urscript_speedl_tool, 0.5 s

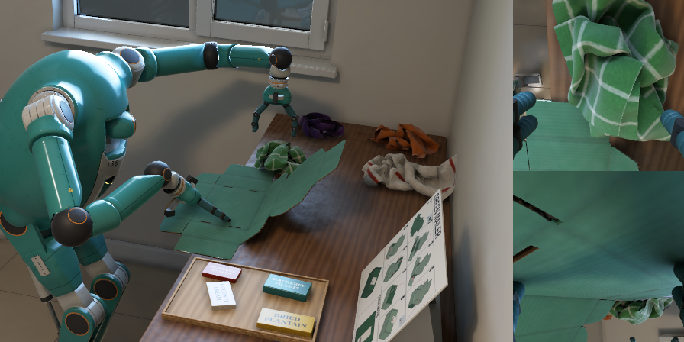R -71 949 1822, 56 63 53, -66 -4 75, 126, tips 0 -75 146, 12 73 147, -12 74 147. L 115 838 2177, -1 100 -1, 98 0 -22, 110, tips 0 64 146, 12 -62 147, -12 -62 147. Base. Camera 1787, 3 41 91, 100 -7 0

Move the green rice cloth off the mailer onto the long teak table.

speedl(in_tool([0.000, 0.000, 0.000, 0.00, 0.00, 0.00]), a=5) # right
rq_move(19) # right
set_thumb([0.000, -0.003, -0.002]) # right
set_index([0.000, 0.004, -0.002]) # right
set_middle([0.000, 0.000, 0.000]) # right
speedl(in_tool([0.000, 0.027, 0.100, -0.01, 0.00, 0.00]), a=5) # left
rq_move(82) # left
set_thumb([0.000, -0.024, 0.000]) # left
set_index([0.000, 0.026, 0.000]) # left
set_middle([0.000, 0.026, 0.000]) # left
set_base([0.000, 0.000, 0.000])
